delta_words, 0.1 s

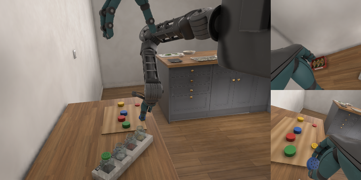R 9 481 884, -27 96 4, 16 1 99, 31, tips 15 22 124, 24 69 126, 7 69 126, -10 43 56. L -11 18 448, 0 100 0, 90 0 44, 96, tips 15 12 123, 21 -106 124, 4 -106 125, -13 -107 122. Base. Camera 591, -2 35 94, 100 6 0

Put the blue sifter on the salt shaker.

R left 24 up 21 near 46 tipnear 1 tipright 3 close 15t501513497i499493498m499493498r500499500 L right 0 B500500500
